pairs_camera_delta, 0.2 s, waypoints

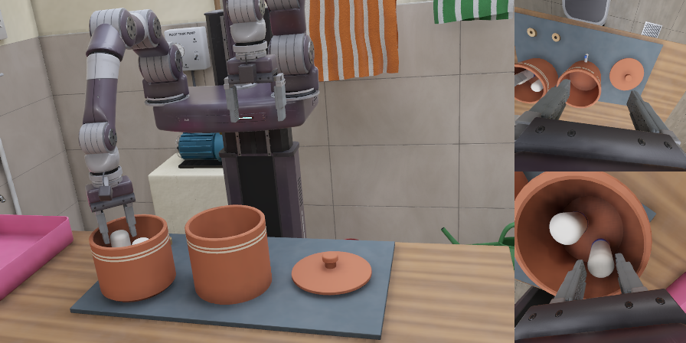R -309 138 1274, 12 93 35, -92 24 -33, 49. L 1 -121 1217, 11 93 34, 95 0 -31, 94. Base. Camera 663, -11 -93 -34

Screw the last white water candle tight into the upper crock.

R: position x=-1 y=-1 z=+0 rotation rx=-3.0 ry=-25.2 rz=-9.3 | L: position x=+0 y=+0 z=+0 | base forward=+0 left=+0 turn_left=+0.0
